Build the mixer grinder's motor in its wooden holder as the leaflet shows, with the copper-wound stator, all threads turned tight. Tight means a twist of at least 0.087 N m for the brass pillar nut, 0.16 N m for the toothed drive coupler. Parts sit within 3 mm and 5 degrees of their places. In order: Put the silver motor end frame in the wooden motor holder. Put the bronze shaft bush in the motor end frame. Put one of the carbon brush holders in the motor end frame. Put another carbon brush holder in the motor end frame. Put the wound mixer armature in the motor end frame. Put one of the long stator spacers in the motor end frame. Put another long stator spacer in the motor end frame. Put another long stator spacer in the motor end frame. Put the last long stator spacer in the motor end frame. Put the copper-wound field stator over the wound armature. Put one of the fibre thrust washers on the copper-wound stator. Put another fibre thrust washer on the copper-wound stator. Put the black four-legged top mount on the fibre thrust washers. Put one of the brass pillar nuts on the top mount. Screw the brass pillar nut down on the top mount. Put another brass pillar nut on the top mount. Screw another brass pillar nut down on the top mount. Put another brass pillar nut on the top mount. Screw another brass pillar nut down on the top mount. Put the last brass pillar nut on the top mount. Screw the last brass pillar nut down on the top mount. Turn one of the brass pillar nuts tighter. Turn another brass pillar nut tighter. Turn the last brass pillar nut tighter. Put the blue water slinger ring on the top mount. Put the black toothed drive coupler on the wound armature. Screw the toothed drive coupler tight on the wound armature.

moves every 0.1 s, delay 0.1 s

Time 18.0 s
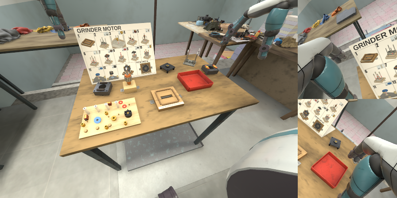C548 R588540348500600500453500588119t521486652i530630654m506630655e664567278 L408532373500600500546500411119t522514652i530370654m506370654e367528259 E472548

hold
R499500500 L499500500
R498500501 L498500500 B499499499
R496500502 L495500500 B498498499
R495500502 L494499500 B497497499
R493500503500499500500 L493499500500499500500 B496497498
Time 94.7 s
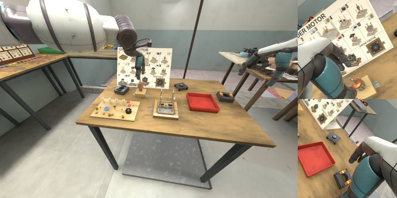C538 R621553354499600500458499591063t521501653i521614655m509555593e667521226 L486567393500600500486500401056t521480654i534404655m509404655e383505306 E504538

L499530501e500508503
L500531500
L500528500
L500521500
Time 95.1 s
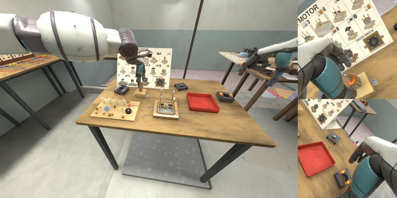C538 R621553354499600500458499591063t521501653i521614655m509555593e667521226 L486579393500600500486500401056t521480654i534404655m509404655e383510308 E504538

L500514500
L500506500
hold
hold
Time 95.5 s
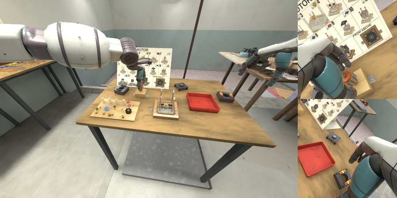C538 R621553354499600500458499591063t521501653i521614655m509555593e667521226 L486584393500600501486500401056t521480654i534404655m509404655e383512309 E504538

Lt500497500i500503500m500503500
Lt500494500i500506500m500506500
Li500506500
Lt500495500i500506500m500506500
Lt500495500i500507500m500506500
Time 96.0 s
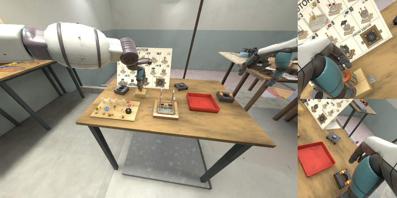C538 R621553354499600500458499591063t521501653i521614655m509555593e667521226 L486584393500600501486500401045t521475654i534410655m509410655e383512309 E504538

Li500507500m500506500
L500501500t500495500i500507500m500506500
Lt500495500i500507500m500506500
Lt500495500i500507500m500501500
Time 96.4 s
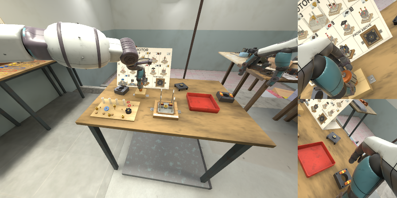C538 R621553354499600500458499591063t521501653i521614655m509555593e667521226 L486584394500600501486500401033t521471654i534418655m509416655e383512309 E504538

Lt500497499i499503499m500502499
Lt501492498i499503498m500504498
Lt501488497i499505498m499506498
Lt501491498i499504499m500504498
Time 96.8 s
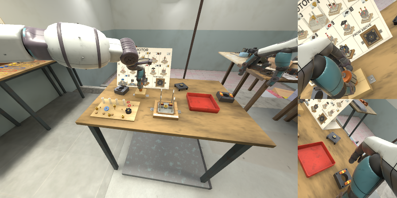C538 R621553354499600500458499591063t521501653i521614655m509555593e667521226 L486584393500600501486500401031t521470653i534419655m509417655e383512309 E504538

hold
hold
L500492500
L500483499e501489497
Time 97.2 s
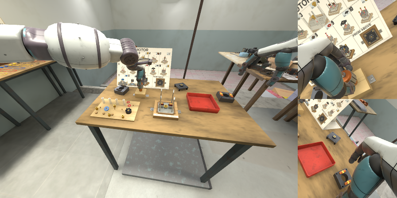C538 R621553354499600500458499591063t521501653i521614655m509555593e667521226 L486584393500600500486500401031t521470653i534419655m509417654e383512308 E504538

L501468499
L503457496t501490498i499506498m499505498
L512455488t501489498m499506498e506479496
L522461478t501488497e510476497
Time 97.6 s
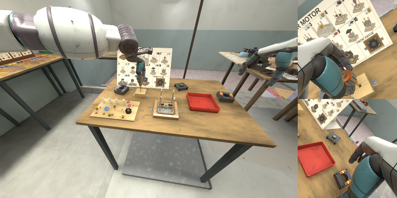C538 R621553354499600500458499591063t521501653i521614655m509555593e667521226 L488568391500600501486501401031t521470653i534420655m509417654e383504306 E504538

L530469471e513480500
L533473467e512494505
L535475465e516497508
L534476465e519487505
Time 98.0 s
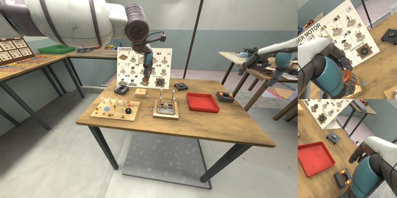C538 R621553354499600500458499591063t521501653i521614655m509555593e667521226 L501556378500600501486501401030t521469653i534419655m509417654e389500308 E504538

L535476465e522489507
L535475465e523496510
L534478465e524494509
L532483468e525486505
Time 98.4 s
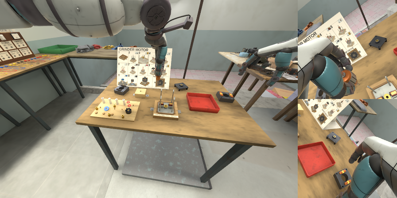C538 R621553354499600500458499591063t521501653i521614655m509555593e667521226 L516547363500600501486501401030t521469653i534419655m509417654e398496311 E504538

L527497473e522488504
L521514479
L511534489
L503547496e504520510
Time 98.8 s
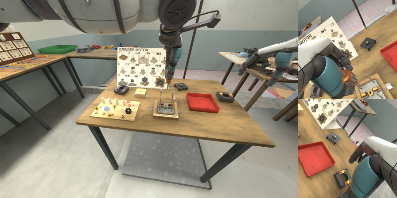C538 R621553354499600500458499591063t521501653i521614655m509555593e666521226 L525552354499600501486501401030t521469653i534419655m509417654e405495314 E504538

L500551500e502523510
L500546500e502522509
L500534500e501515506
L500521499
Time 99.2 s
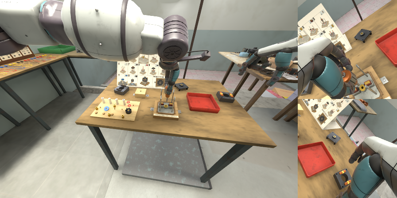C538 R621553354499600500458499591063t521501653i521614655m509555593e667521225 L525571354499600500486500401030t521469653i534419655m509417654e406504317 E504538

L500509499
hold
hold
hold
L499501500
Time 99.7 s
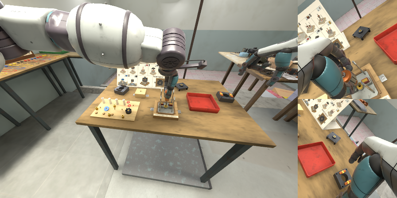C538 R621553354499600500458499591063t521501653i521614655m509555593e667521226 L525574354500600501486500401030t521469653i534419655m509417654e405505318 E504538

L499504500
L499506499
L499505500
L500502500
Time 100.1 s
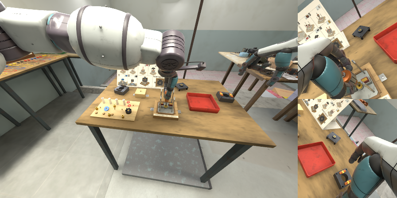C538 R621553354499600500458499591063t521501653i521614655m509555593e667521226 L524576354500600501486500401030t521469653i534419655m509417654e405507318 E504538

L500500500
hold
hold
L500503500
L500507500
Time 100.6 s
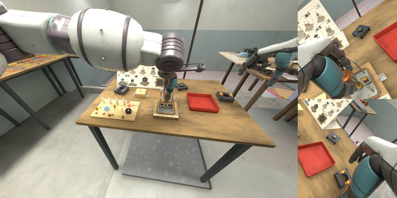C538 R621553354499600500458499591063t521501653i521614655m509555593e667521226 L524577354500600501486501401030t521469653i534419655m509417654e405507318 E504538

L500511500
L500513500
L500512499t500489498i499507499e503505502
L500509499e502502501
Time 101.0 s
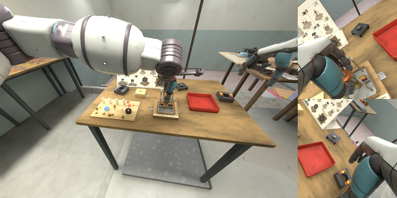C538 R621553354499600500458499591063t521501653i521614655m509555593e667521226 L524582354500600500486500401030t521469653i534419655m509417654e406510319 E504538

hold
hold
hold
L500500500t501491498i499504498m500504499
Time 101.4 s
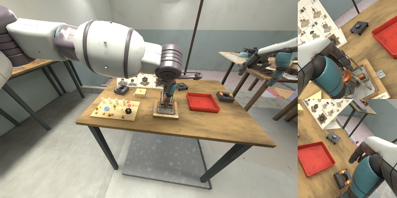C538 R621553354499600500458499591063t521501653i521614655m509555593e667521226 L524584354500600501486501401030t520470653i534420655m509418654e406510319 E504538

Lt500497500i500501500m500501500
Lt500501500i500499500m500499500
hold
Lt500501500i500499500m500499500
Lt500501500i500499500m500499500
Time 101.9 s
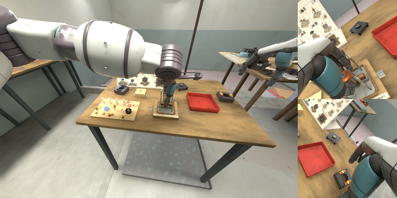C538 R621553354499600500458499591063t521501653i521614655m509555593e667521226 L524584354500600501486501401034t520472653i534418655m509416655e406510319 E504538

Lt500503500i500497500m500497500
Lt500506500i500493500m500493500
Lt501504500i500492500m500495500
Lt501501500
hold
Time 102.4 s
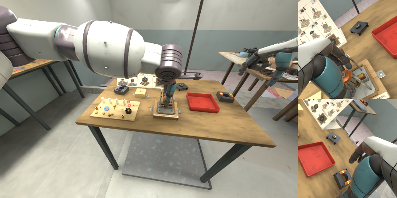C538 R621553354499600500458499591063t521501653i521614655m509555593e667521226 L524584354500600501486501401045t521476653i534410655m509410655e406510319 E504538

hold
L500499500t500499500
L500493500
L500484500
L500469500e498483494
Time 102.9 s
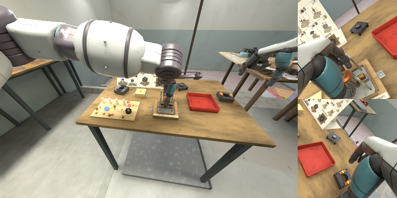C538 R621553354499600500458499591063t521501653i521614655m509555593e667521226 L524582354500600501486501401044t521475653i534409655m509410655e405509319 E504538

L499457500t500498500i500504499m500502500e497476491
L496454500500502501500t500495500i500507499m500506500e493478490
L490461501500504501500t500491500i500510500m500509500e486485489
L477479504500507500500t500489500i500505500m500505500e472498487
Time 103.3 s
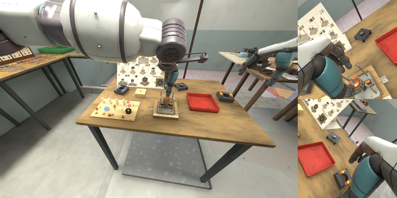C538 R621553354499600500458499591063t521501653i521614655m509555593e667521226 L523565354499600501484501401037t521472653i534414654m509414655e402501315 E504538

L463496507500510500500t500496500i500504500m500505500e456509483
L452509508499514500500t500497500i500504500m500504500e446520479
L448514509499517500500i500502500m500502500e441527475
L446515509499519499500t501495499i499503499m500503499e442527470
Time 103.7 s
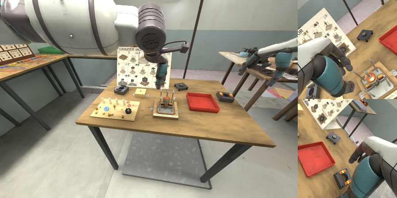C538 R621553354499600500458499591063t521501653i521614655m509555593e667521226 L507564357499600501468500405024t521465653i534420655m509420655e382507306 E504538

L446515509500520499500t500498500i500501500m500501500
L447515509500521500500t500497499i500502499m500502499
L447516509499521500500t500501500i500499500m501500500e457526467
L447515510499520500500i500500501e462523467
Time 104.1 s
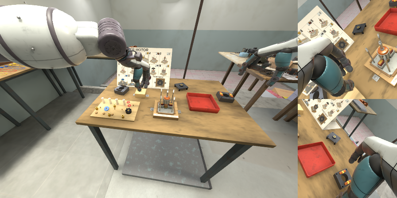C538 R621553354499600500458499591063t521501653i521614655m509555593e667521226 L485570361499600501441500419019t522461653i534423654m509422654e361519293 E504538

L448517510499518500500i500499501e468523470
L455522508499514500500e476520476
L464526506499511500500
L479525504500507500500
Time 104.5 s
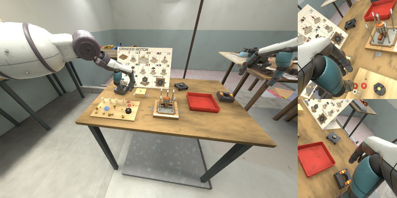C538 R621553354499600501458499591063t521501653i521614655m509555593e667521226 L465578364499600501423500436020t522463653i534422655m510422654e350527282 E504538

L492520502500504500500
L500510500
hold
L500500500
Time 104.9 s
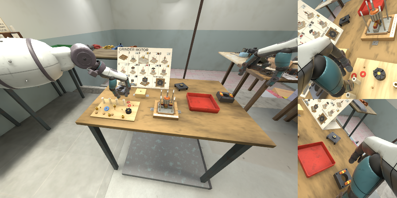C538 R621553354499600500458499591063t521501653i521614655m509555593e667521226 L461585365499600501420500440020t522463653i534422655m510422654e349530281 E504538

hold
hold
hold
L501504499
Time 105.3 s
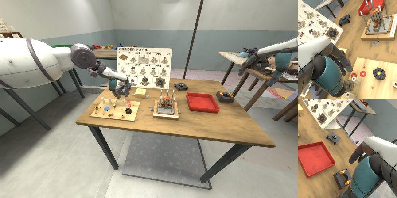C538 R621553354499600500458499591063t521501653i521614655m509555593e667521226 L461585365499600500420500440020t522463653i534422655m510422654e349530281 E504538

L501509498
L501515497
L502518498
L501516499
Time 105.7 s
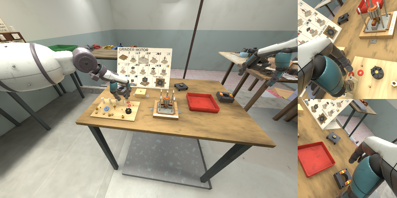C538 R621553354499600500458499591063t521501653i521614655m509555593e667521226 L462591364499600500420500440020t522463653i534422655m510422654e349532281 E504538

L500511499e500501500
L500506500
hold
L500500500
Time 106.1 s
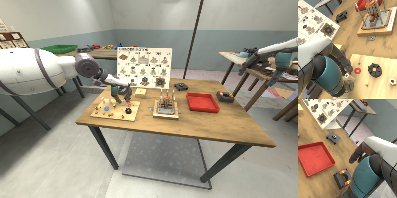C538 R621553354499600500458499591063t521501653i521614655m509555593e667521226 L462594364499600500420500440020t522463653i534422655m510422654e349533281 E504538

Li500502500m499501501
Lt500496501i500506500m499504501
Lm500505500
Lt500496500i500506499m500506499
Lt500494500i500506500m500506500
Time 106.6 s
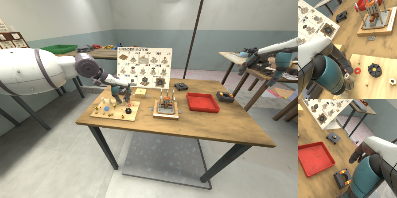C538 R621553354499600500458499591063t521501653i521614655m509555593e667521226 L462594364499600501420500440012t522459654i534428655m509426655e349533281 E504538

Lt500494500i500505500m500505500
Li500505500m500505500
Lt500499500i500505500m500503500
Lt500496498i499502499m500502499
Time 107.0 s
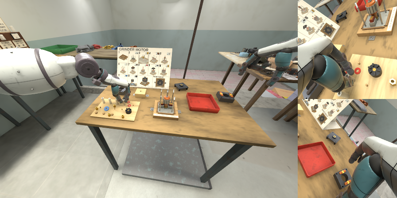C538 R621553354499600500458499591063t521501653i521614655m509555593e667521226 L462593364499600501420500440003t522455654i534432655m509431655e349533281 E504538

Lt500492497i499503498m500503498
hold
Lt500492498i499504499m500504498
hold
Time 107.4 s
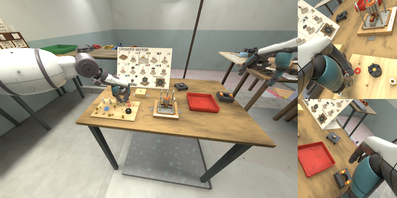C538 R621553354499600500458499591063t521501653i521614655m509555593e667521226 L462594364499600500420500440001t521454653i534433654m509431655e349533281 E504538

hold
hold
L500493500
L501485500
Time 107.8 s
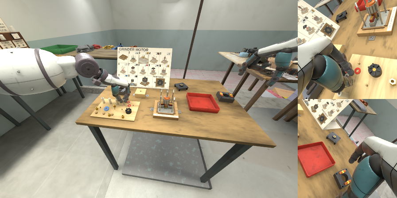C538 R621553354499600500458499591063t521501653i521614655m509555593e667521226 L462593364499600500420500440001t521454653i534434655m509431655e349533281 E504538

L506472500
L513464500e507484508
L527463499500500499500e515480515
L539469499
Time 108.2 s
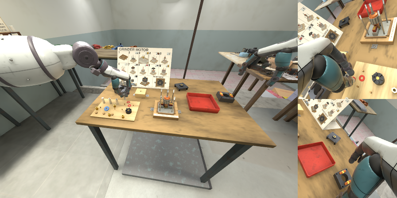C538 R621553354499600500458499591063t521501653i521614655m509555593e667521226 L467579364500600501420500440001t521454653i534434655m509431655e352527284 E504538

L546473499500500499500
L547475499
L547475499501500499500e529481525
L546474499e531479524
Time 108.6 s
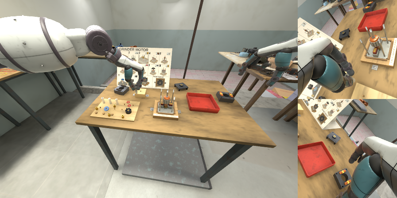C538 R621553354499600500458499591063t521501653i521614655m509555593e667521226 L487568363501600501420501440001t521454653i534434655m509431655e363520295 E504538

L546474499501500499500e531479522
L546476498501500498500e531484521
L545476499e533483520
L541481499e531486518
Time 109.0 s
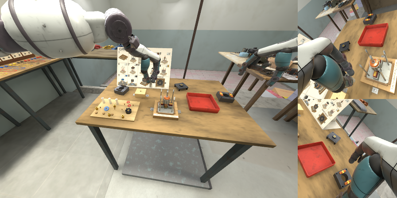C538 R621553354499600500458499591063t521501653i521614655m509555593e667521226 L506558363502600502420503440001t521454653i534434655m509431655e377512305 E504538

L532494499e525491514
L521509500501500499500
L510516500
L502516500
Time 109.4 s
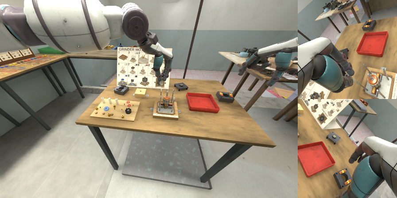C538 R621553354499600500458499591063t521501653i521614655m509555593e667521226 L516559362503600502420504440001t521454653i534434655m509431655e384511309 E504538

L500510500
hold
hold
hold
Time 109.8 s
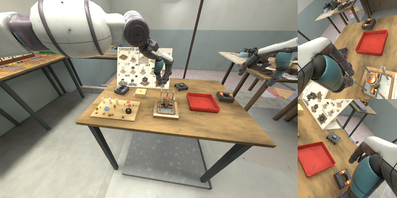C538 R621553354499600500458499591063t521501653i521614655m509555593e667521226 L517561362503600503420504440001t521454653i534434655m509431655e384512310 E504538

L499503500
L499506499
L499507499
L500506500
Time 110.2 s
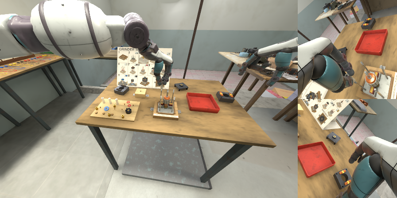C538 R621553354499600500458499591063t521501653i521614655m509555593e667521226 L516563362503600503420504440001t521454653i534434655m509431655e384513310 E504538

L500504500
hold
hold
hold
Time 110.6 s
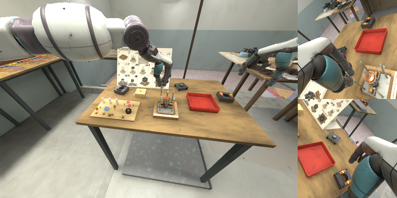C538 R621553354499600500458499591063t521501653i521614655m509555593e667521226 L516564362503600503420504440001t521454653i534434655m509431655e384514310 E504538

L500505500
L500512500e501502501
L500522500e501506502
L500529500e499510502
